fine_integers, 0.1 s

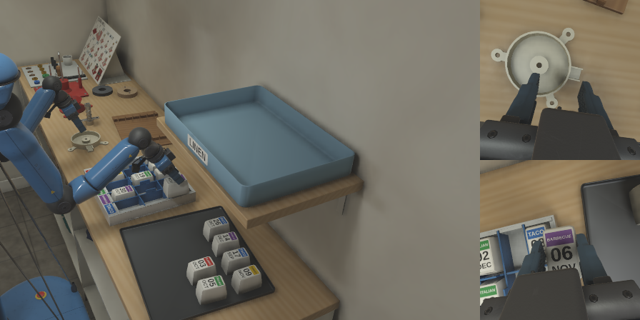R 595 -229 148, 56 -4 -82, -6 -100 0, 45. L 398 350 111, 39 0 -92, 0 -100 0, 55. Base. Camera 21 -1544 1141, 45 71 -54, 86 -51 6
59523,-22865,14807,29799,-947,9242,4500,39775,34952,11146,30782,3,6230,5493,0,0,0

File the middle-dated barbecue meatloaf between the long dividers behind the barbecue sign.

56850,-18434,14676,29883,-558,9266,4242,39754,34957,11147,30777,3,6238,5493,2,-6,-1
